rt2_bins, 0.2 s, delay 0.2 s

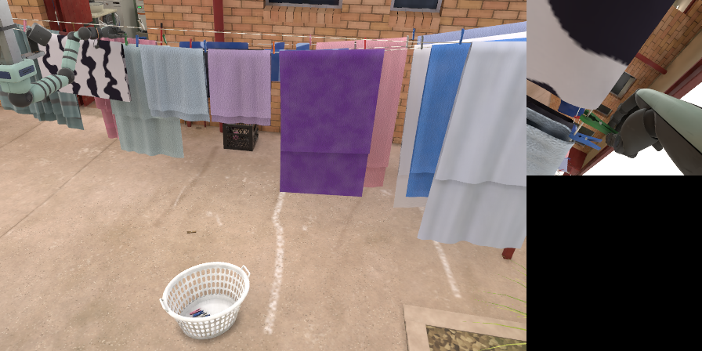R 676 -282 1497, 10 -99 -11, 99 10 7, 5, tips 15 38 123, 21 58 125, 5 57 124, -12 43 56, -28 39 51. Base. Camera -1744 -1692 2068, 84 17 -52, 20 -98 1

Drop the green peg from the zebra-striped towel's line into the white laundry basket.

0 127 127 140 128 128 128 255 128 128 128 128 128 128 128 128 128 128 128 128 128 128 128 128 128 128
